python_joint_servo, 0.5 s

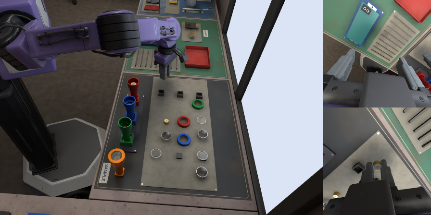R joints 113 33 48 95 89 72 83, 528 -172 57, 1 0 -100, 80 60 1, 19. L joints 137 -3 25 70 8 -83 50, 581 82 230, 0 0 -100, 0 -100 0, 94. Torso joints 682. Base. Camera 224 -873 722, 26 60 -75, 94 -35 4
right.servo_j([1.975, 0.570, 0.846, 1.658, 1.555, 1.251, 1.456])
right.gripper.move(0.019)
left.servo_j([2.386, -0.049, 0.444, 1.217, 0.133, -1.448, 0.879])
left.gripper.move(0.094)
torso.move(0.682)
base.move(0.000, 0.000, 0.000)

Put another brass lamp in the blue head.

right.servo_j([2.301, 0.829, 0.779, 1.960, 1.533, 1.446, 1.379])
right.gripper.move(0.015)
base.move(0.000, 0.000, -0.001)
